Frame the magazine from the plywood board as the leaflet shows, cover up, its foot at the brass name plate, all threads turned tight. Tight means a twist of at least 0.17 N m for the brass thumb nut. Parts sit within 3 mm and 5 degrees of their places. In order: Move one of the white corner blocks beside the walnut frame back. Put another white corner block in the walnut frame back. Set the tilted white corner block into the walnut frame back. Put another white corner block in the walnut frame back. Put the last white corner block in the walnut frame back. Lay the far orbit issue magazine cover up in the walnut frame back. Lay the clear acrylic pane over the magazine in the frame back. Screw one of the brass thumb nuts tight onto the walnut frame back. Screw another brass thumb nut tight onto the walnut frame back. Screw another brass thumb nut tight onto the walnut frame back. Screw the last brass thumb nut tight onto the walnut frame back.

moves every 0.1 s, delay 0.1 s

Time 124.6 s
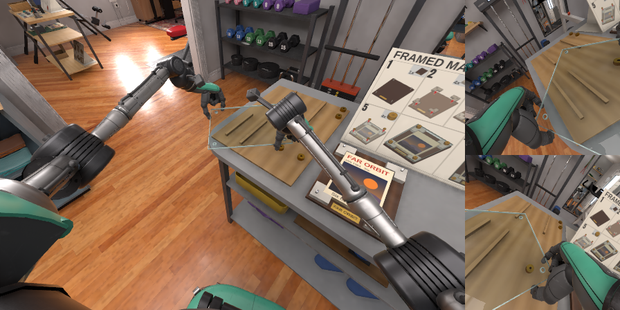C549 R537608356491599511571498571032t515514624i515578625m506544574r490540566l479539560e567584262 L481609397510599491430501429032t515486624i515421626m507456574r490459566l479461560e426567309 E519542

B499498502
Li500500499 B499496504
B498495505
B498494507
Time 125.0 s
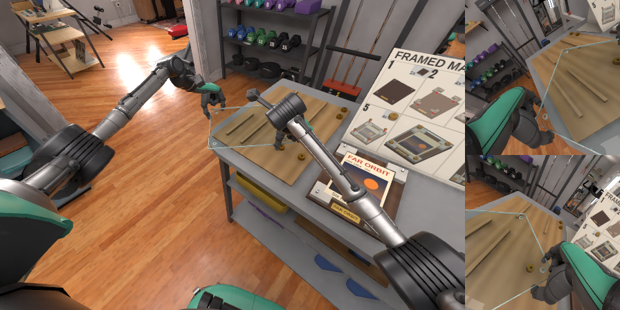C549 R537608356491599511571498571032t515514624i515580626m506544574r490540566l479539560e567584262 L481609397511599491430501429032t515486624i515421625m507456574r490459566l479461560e426567309 E519542

Li499501500 B497493508
Rt501500501 B497491509
Li500501500 B497490510
B497490511
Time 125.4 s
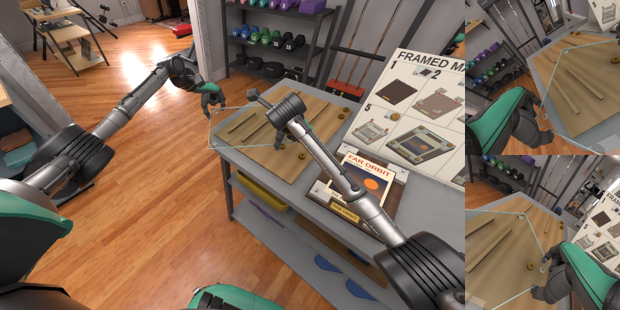C549 R537608356491599511571498571033t515514624i515580626m506544574r490540566l479539560e567584262 L481609397511599491430501429032t515485624i514421625m507456574r490459566l479461560e426567309 E519542

Ri502496499 Lt506496499 B496490511
B496490511
Rt500501500 B497490511
B497490510
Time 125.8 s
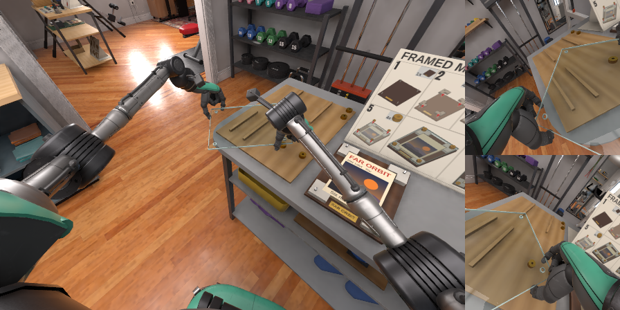C549 R537608356491599511571498571033t515514625i515579625m506544574r490540566l479539560e567584262 L481609397511599491430501429032t515485624i515421625m507456574r490459566l479461560e426567309 E519542

B497490510
Lt506496500i501500501 B497491509
Rt501501499 B497493508
Ri502497501 B498494507
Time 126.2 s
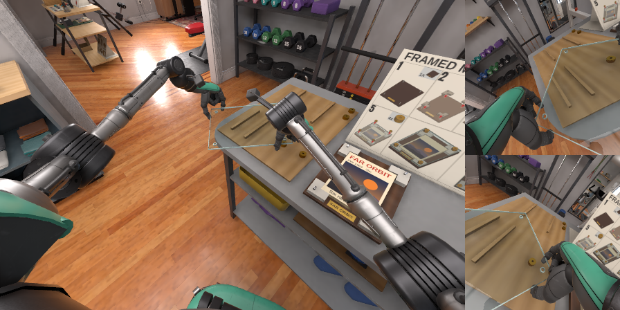C549 R537608356491599511571498571032t515514625i515579625m506544574r490540566l479539560e567584262 L481609397510599491430501429032t515485624i515420626m507456574r490459566l479461560e425567309 E519542

Li500501500 B498495506
Ri501497501 Lt506496501 B499496504
B499498502
Ri501496500 B500498502
